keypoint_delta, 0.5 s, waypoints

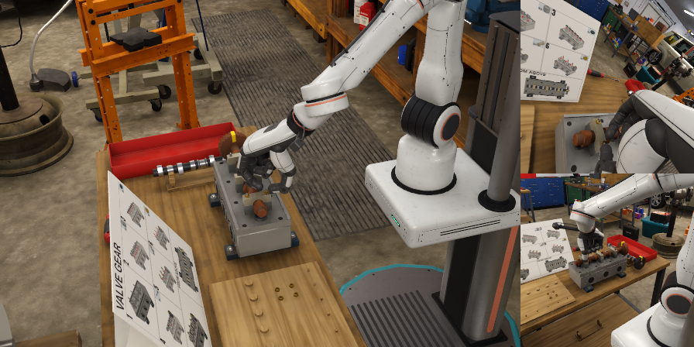R -27 804 1114, 0 100 -1, -90 0 44, 2, tips 24 50 155, 25 84 157, 9 62 105, -14 57 93, -30 56 85. Base. Camera 958, -3 56 83, 100 5 0

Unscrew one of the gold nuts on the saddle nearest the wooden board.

R502502496485500493519500508t500501500i500500500m500499500r500500500l500500499
